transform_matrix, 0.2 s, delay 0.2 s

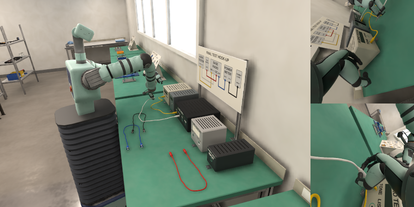R 507 -7 903, 25 -3 -97, 15 99 1, 1, tips 15 29 90, 17 47 91, 5 38 53. L 668 140 962, 40 -6 -91, -4 100 -8, 15, tips 14 -20 91, 14 -59 92, 5 -36 62. Base. Camera -135 -1375 1553, 40 82 -42, 88 -46 -7
right matrix: -0.957 0.154 0.247 0.507 0.152 0.988 -0.030 -0.007 -0.249 0.009 -0.969 0.903; gripper: 0.001; thumb: 0.015 0.029 0.090; index: 0.017 0.047 0.091; middle: 0.005 0.038 0.053
left matrix: -0.916 -0.035 0.399 0.668 -0.065 0.996 -0.061 0.140 -0.396 -0.082 -0.915 0.962; gripper: 0.015; thumb: 0.014 -0.020 0.091; index: 0.014 -0.059 0.092; middle: 0.005 -0.036 0.062
base: 0.000 0.000 0.000

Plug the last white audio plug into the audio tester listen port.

right matrix: -0.940 0.246 0.235 0.504 0.239 0.969 -0.059 -0.027 -0.242 0.001 -0.970 0.895; gripper: 0.000; thumb: 0.017 0.033 0.089; index: 0.017 0.042 0.089
left matrix: -0.916 -0.036 0.399 0.668 -0.065 0.996 -0.060 0.140 -0.396 -0.081 -0.915 0.962; thumb: 0.014 -0.020 0.090; middle: 0.005 -0.036 0.063
